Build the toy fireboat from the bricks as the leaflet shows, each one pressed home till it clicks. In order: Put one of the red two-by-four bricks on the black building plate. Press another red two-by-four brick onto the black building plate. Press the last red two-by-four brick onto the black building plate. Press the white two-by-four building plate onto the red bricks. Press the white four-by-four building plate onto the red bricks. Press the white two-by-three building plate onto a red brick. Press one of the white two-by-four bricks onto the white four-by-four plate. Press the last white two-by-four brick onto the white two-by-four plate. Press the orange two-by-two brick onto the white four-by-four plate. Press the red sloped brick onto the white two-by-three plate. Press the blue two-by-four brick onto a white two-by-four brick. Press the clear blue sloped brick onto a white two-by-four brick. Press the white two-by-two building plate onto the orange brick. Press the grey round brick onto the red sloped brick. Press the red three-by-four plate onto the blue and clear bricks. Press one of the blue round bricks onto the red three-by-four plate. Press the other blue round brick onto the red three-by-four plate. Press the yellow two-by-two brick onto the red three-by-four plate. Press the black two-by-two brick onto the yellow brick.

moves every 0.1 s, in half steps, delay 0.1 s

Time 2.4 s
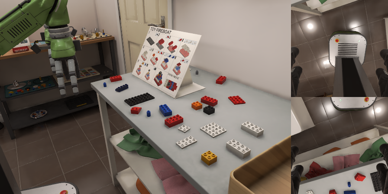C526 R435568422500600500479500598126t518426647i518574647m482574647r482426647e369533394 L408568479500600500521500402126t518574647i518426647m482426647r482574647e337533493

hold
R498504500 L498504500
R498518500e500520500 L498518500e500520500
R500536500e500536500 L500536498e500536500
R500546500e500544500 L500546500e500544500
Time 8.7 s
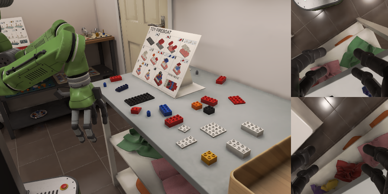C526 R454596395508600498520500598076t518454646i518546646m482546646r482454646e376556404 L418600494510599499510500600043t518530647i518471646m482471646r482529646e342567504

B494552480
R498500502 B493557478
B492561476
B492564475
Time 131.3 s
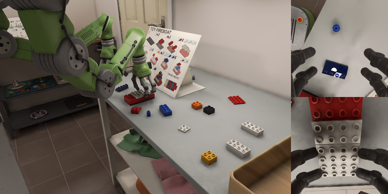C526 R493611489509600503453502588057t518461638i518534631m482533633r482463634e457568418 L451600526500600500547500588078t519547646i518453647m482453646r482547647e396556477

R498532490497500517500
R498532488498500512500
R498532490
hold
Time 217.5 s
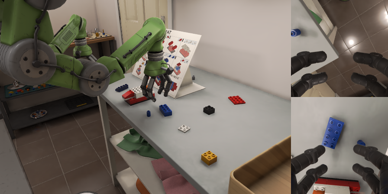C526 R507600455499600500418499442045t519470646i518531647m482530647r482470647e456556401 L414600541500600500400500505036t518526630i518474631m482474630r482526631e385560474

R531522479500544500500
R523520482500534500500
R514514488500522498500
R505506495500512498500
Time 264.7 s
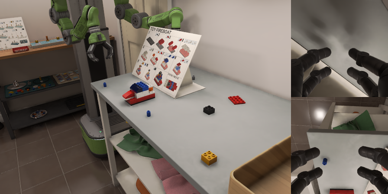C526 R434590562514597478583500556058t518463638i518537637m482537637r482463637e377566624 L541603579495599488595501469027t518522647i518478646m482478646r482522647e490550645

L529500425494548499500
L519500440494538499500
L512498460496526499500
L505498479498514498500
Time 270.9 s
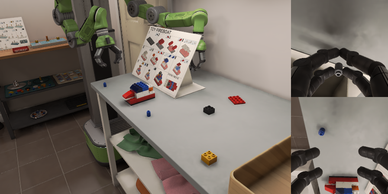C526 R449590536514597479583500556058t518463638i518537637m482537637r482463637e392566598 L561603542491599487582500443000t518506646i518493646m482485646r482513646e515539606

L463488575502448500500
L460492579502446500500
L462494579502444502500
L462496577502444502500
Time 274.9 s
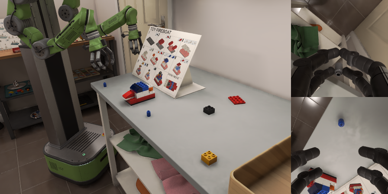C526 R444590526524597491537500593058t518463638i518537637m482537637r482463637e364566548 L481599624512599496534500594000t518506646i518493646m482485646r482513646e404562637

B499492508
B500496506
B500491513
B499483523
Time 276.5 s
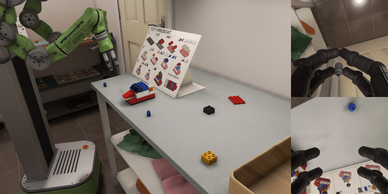C526 R456590526525597505479500598058t518463638i518537637m482537637r482463637e376566499 L432599628512599503476500597000t518506646i518493646m482485646r482513646e362562596

B500444574
B499447571
B499452566
B499456559
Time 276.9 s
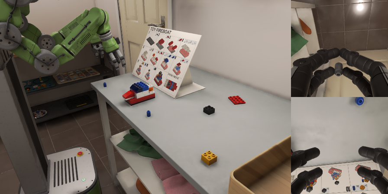C526 R461590528523597511458500591058t518463638i518537637m482537637r482463637e389566484 L415599621511599506455500589000t518506646i518493646m482485646r482513646e353562575

B499461551
B499467544
B499474536
B499481527
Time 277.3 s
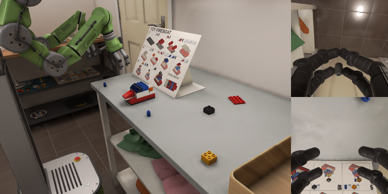C526 R464590529522597514445500583058t518463638i518537637m482537637r482463637e400566475 L404599615510599507442500582000t518506646i518493646m482485646r482513646e349562558

B499488516
B499494507
B499495503
B499489505
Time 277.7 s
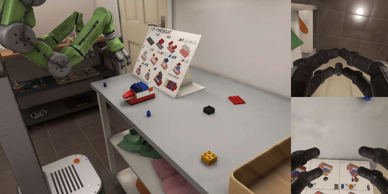C526 R465590530521597515441500581058t518463638i518537637m482537637r482463637e404566472 L401599613509599508439500579000t518506646i518493646m482485646r482513646e349562553

B499479510
B498469515
B498461519
B497454523
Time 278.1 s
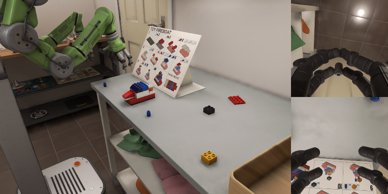C526 R468590526521597515438501579058t518463638i518537637m482537637r482463637e409566466 L402600606509599507436500577000t518506646i518493646m482485646r482513646e351562545

B497448526
B497443529
B497440531
B497437532
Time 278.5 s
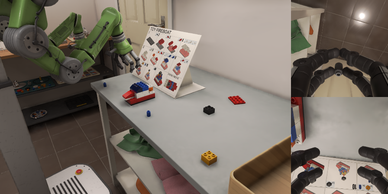C526 R477590514519597517432500573058t518463638i518537637m482537637r482463637e422566451 L404600589509599508430500571000t518506646i518493646m482485646r482513646e358562525

B497435532
B497435532
B497437531
B497440530
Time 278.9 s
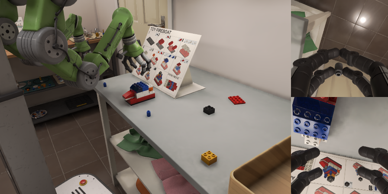C526 R489590501517597519425500566058t518463638i518537637m482537637r482463637e441566433 L410599568508599509423500564000t518506646i518493646m482485646r482513646e370562501

B497444528
B497449526
B497456522
B497463519
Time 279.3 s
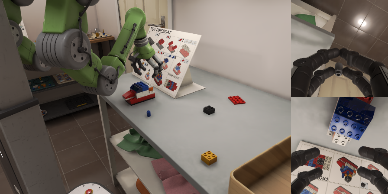C526 R501590491515597521420500560058t518463638i518537637m482537637r482463637e459566419 L416599552507599510418500557000t518506646i518493646m482485646r482513646e382562480

B498471515
B499480510
B499489505
hold
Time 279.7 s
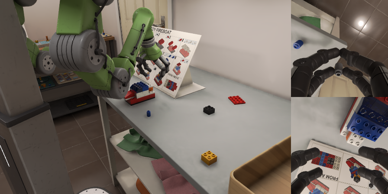C526 R506590487514597521418500557058t518463638i518537637m482537637r482463637e469566412 L419599544506599511416500554000t518506646i518493646m482485646r482513646e389562470

hold
hold
hold
hold
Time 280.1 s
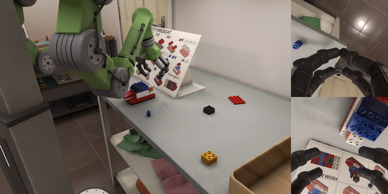C526 R506590487515597521417500556058t518463638i518537637m482537637r482463637e469566412 L418600544507599510416500554000t518506646i518493646m482485646r482513646e390562469

hold
hold
hold
hold
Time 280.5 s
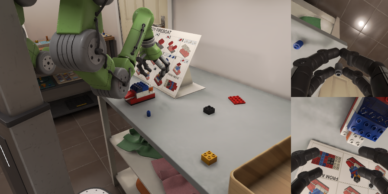C526 R506590487515597521417500556058t518463638i518537637m482537637r482463637e469566412 L419599544506599510416500554000t518506646i518493646m482485646r482513646e390562469

R522498482498494500500 L518490487500504500500
R550500468496488503500 L542480471500508500500
R572512456494482503500 L562474456500512500500
R585522450492478503500 L574474446500514498500
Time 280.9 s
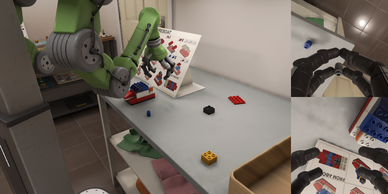C526 R513590483512597520414500551058t518463638i518537637m482537637r482463637e470565411 L425597540507599510418500557000t518506646i518493646m482485646r482513646e390562469

R593516451492478503500 L578478441500516498500
R598506454492478503500 L577482437500516498500
R598502456492478501500 L572486432499516496500
R599500460492478499500 L570490428497516496500
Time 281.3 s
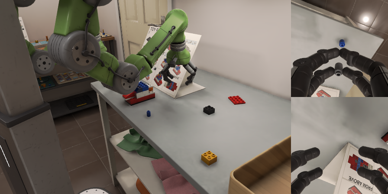C526 R534594472505599516406499535058t518463638i518537637m482537637r482463637e476562414 L442592527508599510425500566000t518506646i518493646m482485646r482513646e390560467

R602500466492476499500 L567492425498516498500
R605504471490476500500 L565494423500516498500
R605506475490478500500 L560496422499516496500
R606506479492478499500 L556498418497516496500
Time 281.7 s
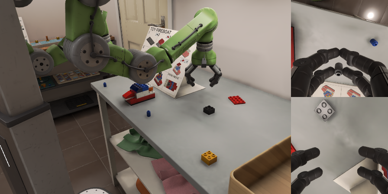C526 R557595465501599510402499518058t518463638i518537637m482537637r482463637e491556419 L456591510510599509434500575000t518506646i518493646m482485646r482513646e391561467

R605506485491478497500 L551498413498516498500
R604510490491478497500 L547500412498516498500
R598512494491478495500 L541502416498516498500
R589512498493480495500 L534502424498514498500
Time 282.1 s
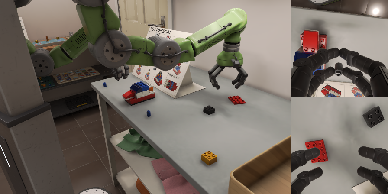C526 R580598461498600504400498501058t518463638i518537637m482537637r482463637e510548425 L468591491512599507443501582000t518506646i518493646m482485646r482513646e393562466

R567508501495486497500 L525504441498510498500
R545504503497490496500 L516506459498508498500e506502497
R521502503 L505504479e500498498
hold
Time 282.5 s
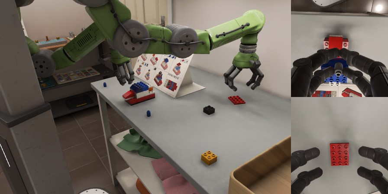C526 R594600461498600500400498490058t518463638i518537637m482537637r482463637e523541429 L473592480513599506449502586000t518506646i518493646m482485646r482513646e396562466

L496500499
hold
hold
hold
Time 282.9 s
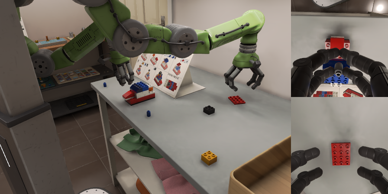C526 R594600461500600500400500490058t518463638i518537637m482537637r482463637e523541429 L473592479513599505450502586000t518506646i518493646m482485646r482513646e395562466

R498498502 L496500503
hold
hold
hold
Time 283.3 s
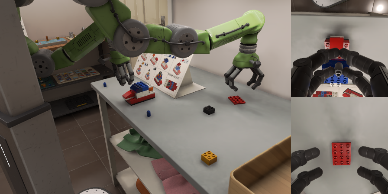C526 R594600461500600500400500490058t518463638i518537637m482537637r482463637e524541429 L473592480513599505449502586000t518506646i518493646m482485646r482513646e395562466

L496506499500500498500
L494516499501500496500
L496526499
L498530500
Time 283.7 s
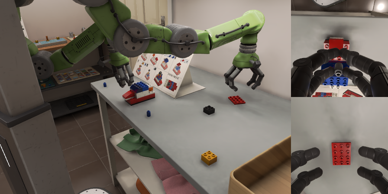C526 R594600461500600500400500490058t518463638i518537637m482537637r482463637e524541429 L473595480515599506450503586000t518506646i518493646m482485646r482513646e394564466

L500524502
L500514500
L498506500
L498502500
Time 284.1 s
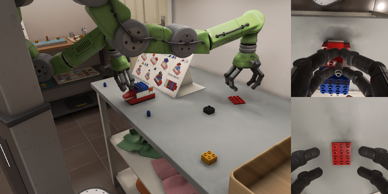C526 R594600461500600500400500490058t518463638i518537637m482537637r482463637e524541429 L473600480515599506450503586000t518506646i518493646m482485646r482513646e393566465

L498502500
L498502500
R496498501 L498504500
L498506500
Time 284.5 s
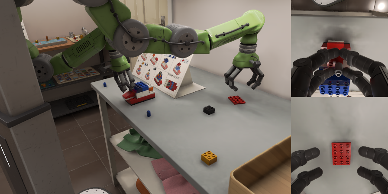C526 R594600461500600500400500490058t518463638i518537637m482537637r482463637e524541429 L473600480515599506449503586000t518506646i518493646m482485646r482513646e393567465

L496510499
L496514499
L496512499
hold
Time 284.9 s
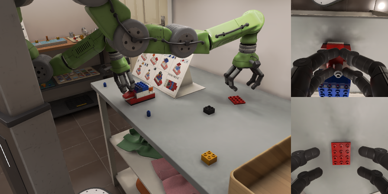C526 R594600461500600500400500490058t518463638i518537637m482537637r482463637e523541429 L473602480515599506449503586000t518506646i518493646m482485646r482512646e392567465

hold
R495506507 L496504501t500500499i500502499m500504499r500496499
R494514513 L496502501t500506500i500495500m500499500r500502500
R494514515 L498500500t500514501i500487501m500494501r500508501
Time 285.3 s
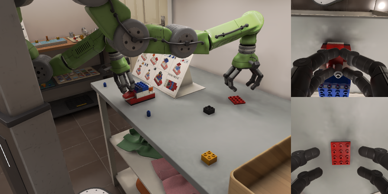C526 R593601462499600500400499490058t518463638i518537637m482537637r482463637e523541430 L473602480515599506450503586000t518507646i518493646m482485646r482512646e392568465

R494512511 Lt500515501i500484501m500493501r500510501
L498498498m500492501r500509501
R496500501 Li500494500m500492501r500505500
hold
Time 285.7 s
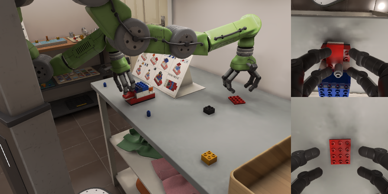C526 R593604464500600500400500490058t518463638i518537637m482537637r482463637e523542431 L473602480515599506450503586028t518522647i518478647m482478647r482522647e392567465

Lm500499500
Lm500501500
Lm500502500
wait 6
L498498500
L498496500
L496494501
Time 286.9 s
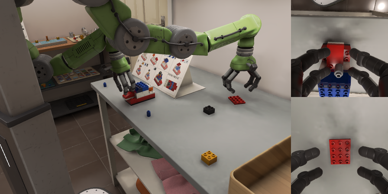C526 R593604464500600500400500490058t518463638i518537637m482537637r482463637e523542431 L473602480515599506450503586029t518523647i518477647m482477647r482523647e392567465

L496488501
L498472500
L494458503500502500500t500499500i500501500m500502500r500498500
L482464525498508502500m500501500r500499500
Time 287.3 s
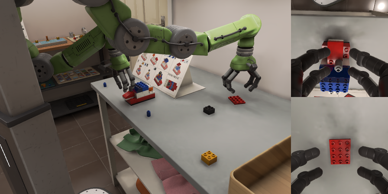C526 R593604464500600500400500490058t518463638i518537637m482537637r482463637e523542431 L473597480515599506450503586029t518523647i518477647m482477647r482523647e393566466

L466480552499516504500
L454492568499522506500
L449498577499524506500
L450500579499524508500
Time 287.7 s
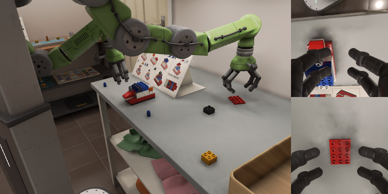C526 R593604464500600500400500490058t518463638i518537637m482537637r482463637e523542431 L466593492512599502461503592027t518522647i518478647m482478647r482522647e391562466

L450502579501526508500
L450506579501526508500
L447512577501524508500
L449518577503524508500
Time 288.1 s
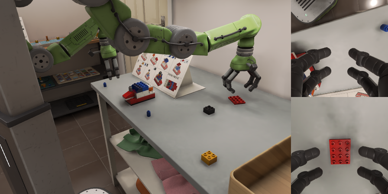C526 R593604464500600500400500490058t518463638i518537637m482537637r482463637e523542431 L455594509507600499480502598027t518522647i518478647m482478647r482522647e391558467

L451526575503524506500
L456534568503524506500
L461538559503522508500
L472532543503516506500
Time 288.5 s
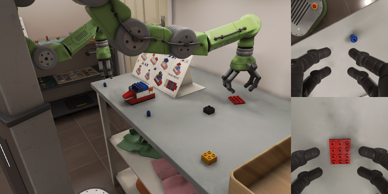C526 R593604464500600500400500490058t518463638i518537637m482537637r482463637e523542431 L445601525503600499498501600027t518522647i518478647m482478647r482522647e393557470

L480524529503510504500
L488514514502506502500
hold
hold
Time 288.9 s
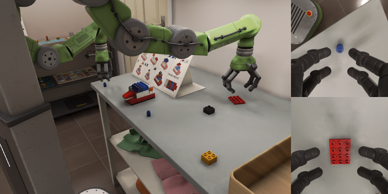C526 R593604464500600500400500490058t518463638i518537637m482537637r482463637e523542431 L442605530500600499505501600027t518522647i518478647m482478647r482522647e394558472

hold
hold
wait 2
R498496498
hold
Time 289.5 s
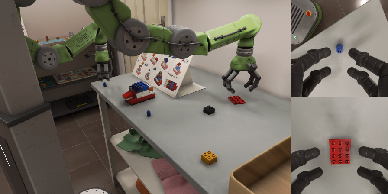C526 R593604464500600500400500490058t518463638i518537637m482537637r482463637e523542431 L442605530500600500505500600027t518522647i518478647m482478647r482522647e394558472

hold
hold
R495514509
R493532519
R494540513500502498500
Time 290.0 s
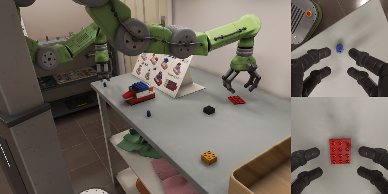C526 R593605465500600500400500490058t518463638i518537637m482537637r482463637e523542431 L442605530500600500505500600027t518522647i518478647m482478647r482522647e394558472

R497542505
R496538501 L498500498
R496530499
R498518498
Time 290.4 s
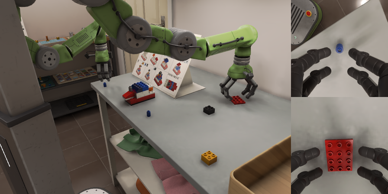C526 R592614467500600500400500491058t518463638i518537637m482537637r482463637e523544432 L442605530500600500505500600027t518522647i518478647m482478647r482522647e394558472

R500508498t500502497i500498496m500497496r500502496
R498504500t500505493i500495494m500495494r500505494
R498506500i500495494m500495494
R498508498t500503496i500495497m500496497r500505497
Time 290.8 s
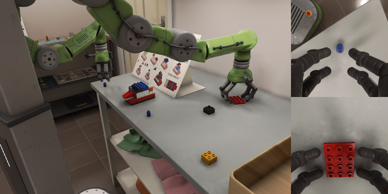C526 R592618467500600500400500491053t518465635i518534634m482534634r482466634e523545432 L442605530500600500505500600027t518522647i518478647m482478647r482522647e394558472

R498506498i500496499m500496499r500504499
Rt500501500m500495500
Rt500502500i500495500m500499500r500501500
Rt500503500i500500499
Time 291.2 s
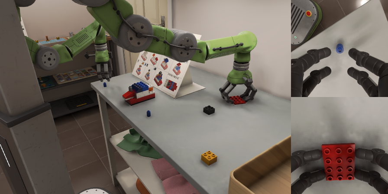C526 R592619467500600500400500491045t518468631i518530631m482530631r482470631e524545433 L442605530500600500505500600027t518522647i518478647m482478647r482522647e394558472

Rt500500501i500498499m500498499r500502499
Rt500501500i500495498m500494498r500506498
Rt500502500i500493498m500492498r500507498
Rm500493498
hold
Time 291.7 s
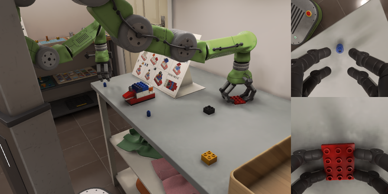C526 R592619467500600500400500491042t518469631i518528630m482528630r482471631e524545432 L442605530500600500505500600027t518522647i518478647m482478647r482522647e394558472

Ri500496499m500495499
hold
R498496498t500503499
R498488498
R498480498
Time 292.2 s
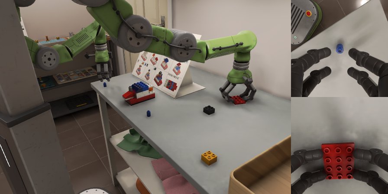C526 R592618467500600500400500491041t518470631i518527630m482527630r482471631e524545432 L442605530500600500505500600027t518522647i518478647m482478647r482522647e394558472

R496472499i500495499m500494498r500507498
R496462499t500503499
R496458501t500504498i500494498m500493497r500509497
R498460500i500493498m500492497
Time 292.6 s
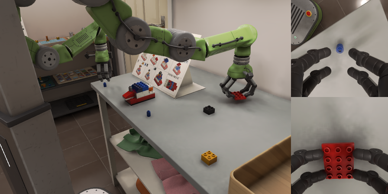C526 R592612467501600500400501491041t518470631i518527630m482527630r482471631e523545432 L442605530500600500505500600027t518522647i518478647m482478647r482522647e394558472

R498466500
R500480498
hold
hold
